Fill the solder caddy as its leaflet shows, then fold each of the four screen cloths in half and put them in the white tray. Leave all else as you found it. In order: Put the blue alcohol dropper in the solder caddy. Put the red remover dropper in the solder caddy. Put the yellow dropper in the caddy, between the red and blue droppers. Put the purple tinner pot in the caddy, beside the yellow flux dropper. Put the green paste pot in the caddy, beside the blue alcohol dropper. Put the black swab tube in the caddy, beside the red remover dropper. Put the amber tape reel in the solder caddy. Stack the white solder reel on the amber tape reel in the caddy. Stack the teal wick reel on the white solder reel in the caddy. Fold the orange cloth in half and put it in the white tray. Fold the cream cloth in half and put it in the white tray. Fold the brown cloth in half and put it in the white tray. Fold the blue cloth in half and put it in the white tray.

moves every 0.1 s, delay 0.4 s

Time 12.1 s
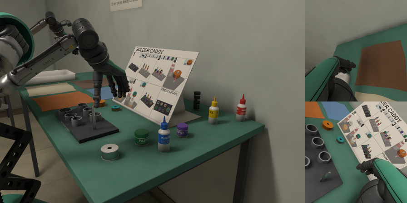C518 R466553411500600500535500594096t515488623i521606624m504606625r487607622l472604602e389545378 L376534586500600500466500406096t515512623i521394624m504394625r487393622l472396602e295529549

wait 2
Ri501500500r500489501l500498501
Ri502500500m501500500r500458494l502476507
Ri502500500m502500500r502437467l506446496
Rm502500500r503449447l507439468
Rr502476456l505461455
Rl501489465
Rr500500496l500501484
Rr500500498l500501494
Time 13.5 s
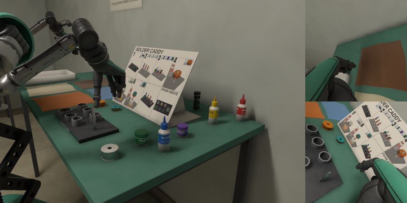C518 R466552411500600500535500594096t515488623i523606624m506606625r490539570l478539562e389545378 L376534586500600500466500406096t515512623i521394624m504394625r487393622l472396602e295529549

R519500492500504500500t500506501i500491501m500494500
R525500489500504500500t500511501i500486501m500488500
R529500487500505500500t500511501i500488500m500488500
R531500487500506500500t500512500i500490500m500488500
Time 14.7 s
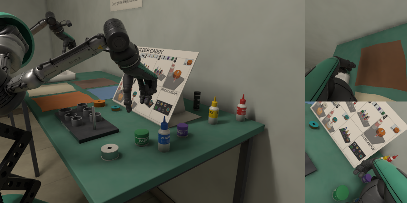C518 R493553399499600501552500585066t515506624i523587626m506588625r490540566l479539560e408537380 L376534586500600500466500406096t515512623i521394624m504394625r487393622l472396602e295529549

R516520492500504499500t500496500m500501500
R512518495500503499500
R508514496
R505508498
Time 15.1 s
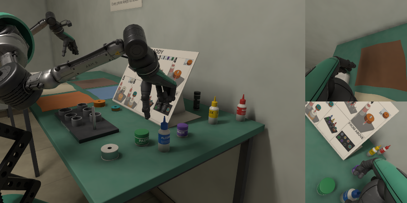C518 R505559394499600500559500581058t515511624i523585626m506584625r490540566l479539559e416536385 L376534586500600500466500406096t515512623i521394624m504394625r487393622l472396602e295529549

R502504499
R501501500500501500500
hold
hold
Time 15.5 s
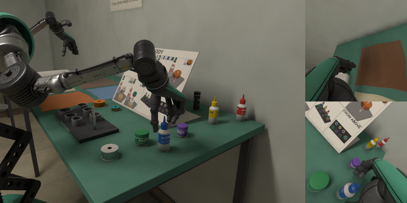C518 R509566392500600500562500579061t515509624i523585626m506585625r490540566l479539559e418537386 L376534586500600500466500406096t515512623i521394624m504394625r487393622l472396602e295529549

Rt500501500m500499500
R499501500t500505500i500496500m500495500
R499503500
R499507500t500505500i500496500m500495500
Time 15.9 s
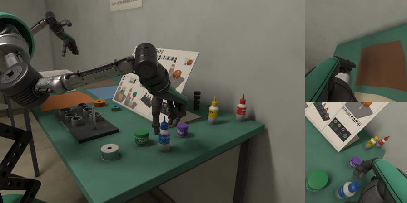C518 R510566392499600500562500578061t515509624i523585626m506585625r490540566l479539559e418537387 L376534586500600500466500406096t515512623i521394624m504394625r487393622l472396602e295529549

R499511500t500504500i500495500m500496500
R499512500t500501500i500499500m500499500
R500511499500500499500t500506499i500497499m500497499r500500499
R500508499t500501500i500499500m500499500
R499505500t500506500i500496500m500496500
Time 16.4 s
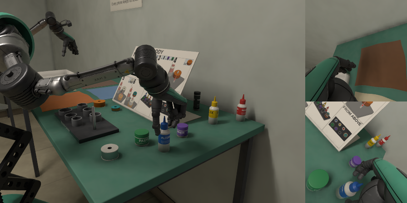C518 R510568392500600500562500578053t515513624i523582626m506580625r490540566l479539559e418538387 L376534586500600500466500406096t515512623i521394624m504394625r487393622l472396602e295529549

R499502500t500499500i500499500m500501500
Rm500501500
R500500500t500501500i500498500m500497500
Rt500504500i500496500
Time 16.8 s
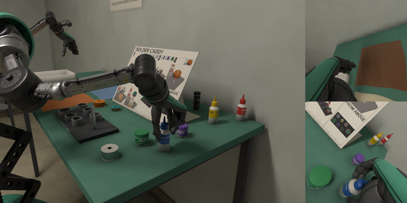C518 R509573392500600500562500578045t515518624i523578625m506577625r490540566l479539559e417540387 L376534586500600500466500406096t515512623i521394624m504394625r487393622l472396602e295529549

Ri500496500m500495500
Rt500504500i500496500m500495500
Rt500503500i500496500m500495500
Rt500503500i500496500m500495500
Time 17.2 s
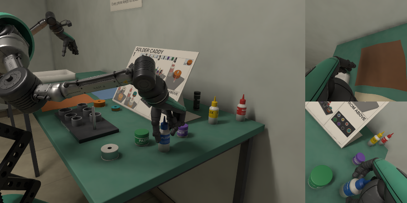C518 R509574392500600500562500578042t515518624i523576625m506575625r490540566l479539559e417540387 L376534586500600500466500406096t515512623i521394624m504394625r487393622l472396602e295529549

Rt500504500i500496500m500495500
Rt500499500i500496500m500495500
Ri500496500m500501500
Rt500504499i500499500m500499499
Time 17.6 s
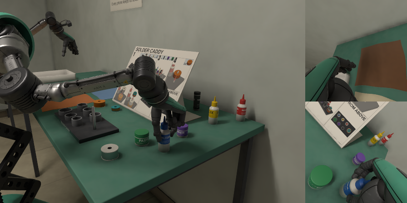C518 R509574392500600500562500578033t515522624i523571625m506569625r490540566l479539559e417540387 L376534586500600500466500406096t515512623i521394624m504394625r487393622l472396602e295529549

Rt501512498i500499499m500497498r500500498l500501499
Rt501516497i500497499m500494498r500500497l501500497
Rt501511498r500500497l501501497
Rt500509498i499495499r500500497
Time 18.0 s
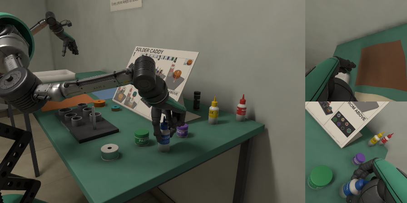C518 R509573392500600500562500578030t515521625i523567625m506566626r490540566l479539559e417540387 L376534586500600500466500406096t515512623i521394624m504394625r487393622l472396602e295529549

Rr500500497l500500498
Rl500500498
Rt500510498r500500497l500500498
R500499500t500511498l500501498 L500498500
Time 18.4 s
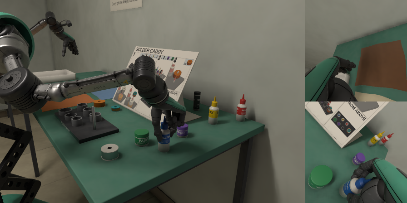C518 R509574392500600500562500578028t516525624i524568625m506567625r490540563l479540556e417540387 L376534586500600500466500406096t515512623i521394624m504394625r487393622l472396602e295529549

R500494500r500501497l500501498e502499503 L499492499e505500495
R500485500i499495499m500494498l500501498e503495505 L499483499501500500500e509497489
R500478500e504490505 L499476499e511490485
R499476499t501512497i499494499r500501499l500501499e504487504 L500475499e511486485
R500477499e504486504 L500479500500500500500e511487485
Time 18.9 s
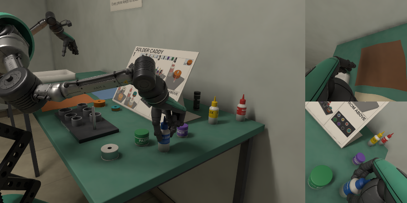C518 R509573392500600500562500578028t515525624i523568625m506566625r490540559l478540553e417540387 L376534586500600500466500406096t515512623i521394624m504394625r487393622l472396602e296529548

R500483500r500501499e503487505 L500487501e509491485
R500491501t501513497m499493498r499501499e503494505 Le508498487
R500498501499500500500e502500504 L500501501500500500500
Ri500493498r500501499 L500503501
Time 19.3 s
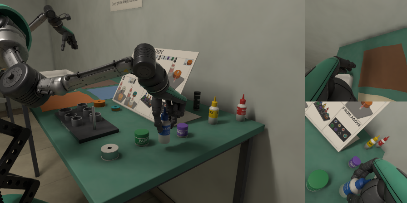C518 R509565392500600501562499578028t515525624i523568625m506566625r490541557l478541552e418537389 L376525586500600501466501406096t515512623i521394624m504394625r487393622l472396602e299525543

hold
hold
hold
R500496499 L500495499e503498497
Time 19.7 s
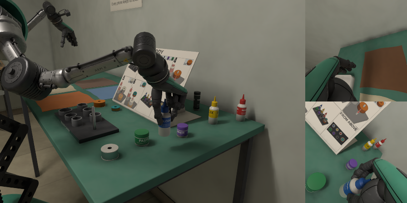C518 R509561391500600500562500578027t516525624i523568626m506566625r490542556l478542551e419534391 L376522586500600500466500406096t515512623i521394624m504394625r487393622l472396602e302524538

R500490500e501493501 L500488499e505492494
R500482500e501486501 L499480499e505484492
R499476500501500500500e502482501 L499475499e505478491
R499472499e502479500 L499471499e505474492
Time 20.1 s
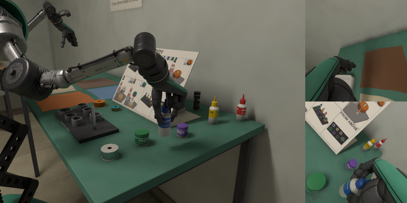C518 R509561392500600500562500578027t516525624i524567625m506566625r490543556l478542551e419534391 L376522586500600501466501406096t515512623i521394624m504394625r487393622l472396602e303523538

R500475500e501479500 L500476500e503476493
R500478500e501480499 L500480500e502478493
R500480500e500481500 L500482500e501480493
R500479500e500481500 L500479501e502478494
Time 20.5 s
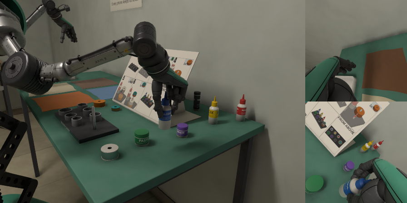C518 R509554392500600500562500578027t516525624i524567625m506566625r490543556l478542551e420529391 L376514586500600501466501406096t515512623i521394624m504394625r487393622l472396602e305517536

R500480500e500481500 L500480501e502479494
R499480500e500481500 L500482500e501480494
R499479500e500481500 L500481500e502479494
R500479500e500481501 L499480501e502479494
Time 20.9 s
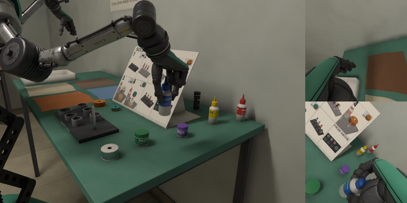C518 R509543391500600501562499578027t516525624i524567625m506566625r490543556l478542551e420518391 L376503586500600501466501406096t515512623i521394624m504394625r487393622l472396602e306505532

R500484500499500500500e500482502 L499485500e502483493
R500491501e500487502 L500493500e502489493
Re500495502 Le502497497
hold
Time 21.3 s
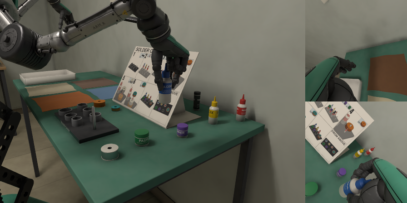C518 R509534391500600501562499578027t516525624i524567625m506566625r490543556l478542551e420510391 L376494586500600501466501406096t515512623i521394624m504394625r487393622l472396602e307495529

hold
R500497500
hold
R499499501500499500500
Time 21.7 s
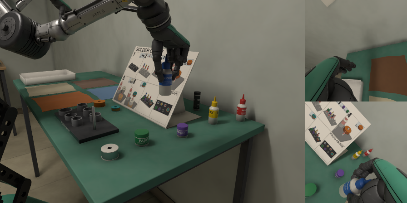C518 R509531392500600500562500578027t516525624i524567625m506566625r490543556l478542551e420507392 L376492586500600500465500406096t515512623i521394624m504394625r487393622l472396602e307493528

R497499503500498500500
R494500507500497500500
R490500512500495500500
R485501518500493500500
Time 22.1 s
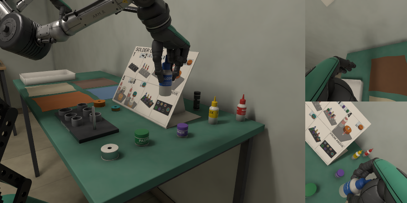C518 R509531392500600500562500578027t516525624i524567625m506566625r490543556l478542551e420507392 L376492586500600501466501406096t515512623i521394624m504394625r487393622l472396602e307493528

R480502523500491500500
R476503526501489500500
R474503527501488500500
R474504528500488501500
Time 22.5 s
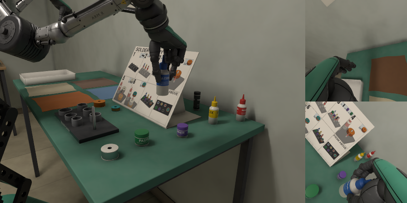C518 R506531396500600499557500582027t516525624i524567625m506566625r490543556l478542551e418510392 L376492586500600501466501406096t515512623i521394624m504394625r487393622l472396602e307493528

R474504529500488501500
R473505528501488500500e483508494
R473506528501488500500e482504489
R472506527501488501500e483501487
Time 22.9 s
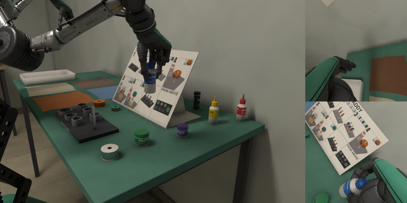C518 R497533405501600499546500589027t516525624i524567625m506566625r490543556l478542551e413515393 L376492586500600501466501406096t515512623i521394624m504394625r487393622l472396602e307493528

R472506527501489501500e485502492
R472506527501489501500
R473506527501488500500
R472507526500488500500
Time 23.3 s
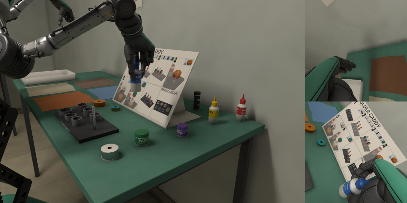C518 R486535417501600499529500596027t516525624i524567625m506566625r490543556l478542551e406519392 L376492586500600501466501406096t515512623i521394624m504394625r487393622l472396602e307493528

R472507526500489501500
R472507526501489501500e489498492
R471507525501488500500e490496489
R470508523501488500500
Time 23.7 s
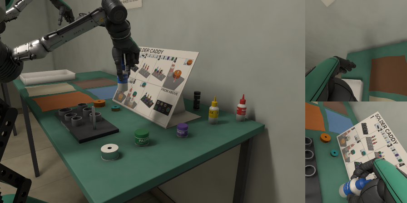C518 R475538429501600500513500599027t516525624i524567625m506566625r490543556l478542551e400521390 L376492586500600501466501406096t515512623i521394624m504394625r487393622l472396602e307493528

R470508523501488500500
R470508524501487500500
R470509523501488501500
R470509522501489501500t500513497i498493498m501493497
